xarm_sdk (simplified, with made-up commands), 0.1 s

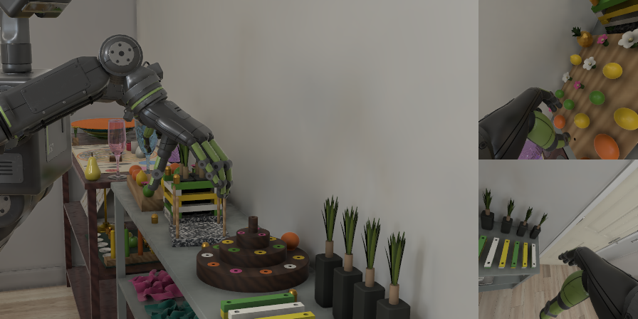R 431 -452 319, 0 0 -100, 98 -22 0, 96, tips 15 -12 123, 21 106 124, 4 106 125, -13 107 122, -28 104 102. L 216 813 142, -5 35 -93, -100 -3 4, 50, tips 15 -14 124, 23 -79 125, 6 -79 125, -10 -40 66, -21 -39 60. Base. Camera 532 -1556 580, -2 98 -19, 100 2 1
right.set_servo_cartesian([431.2, -451.7, 318.7, 180.0, -0.1, 77.4])
right.set_gripper_position(850)
right.move_thumb(15.0, -12.0, 123.1)
right.move_index(21.1, 105.6, 124.2)
right.move_middle(3.9, 106.3, 125.3)
right.move_ring(-12.5, 106.7, 121.6)
right.move_little(-28.1, 104.4, 102.2)
left.set_servo_cartesian([216.4, 812.9, 141.5, 177.6, 20.8, -88.9])
left.set_gripper_position(446)
left.move_thumb(14.6, -14.0, 124.2)
left.move_index(23.5, -79.2, 125.5)
left.move_middle(5.9, -79.4, 125.0)
left.move_ring(-9.9, -40.4, 66.0)
left.move_little(-21.2, -39.4, 59.5)
base.move(0.0, 0.0, 0.0)

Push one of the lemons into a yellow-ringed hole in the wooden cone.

right.set_servo_cartesian([431.0, -452.0, 318.6, 180.0, -0.1, 77.4])
left.set_servo_cartesian([213.0, 817.7, 121.2, 177.6, 21.3, -88.6])
left.set_gripper_position(443)
left.move_thumb(14.4, -13.7, 124.2)
left.move_index(23.4, -79.1, 125.5)
left.move_middle(5.8, -80.2, 124.9)
left.move_ring(-10.0, -40.2, 65.1)
left.move_little(-21.8, -39.5, 59.1)
base.move(-0.1, 0.1, 0.0)
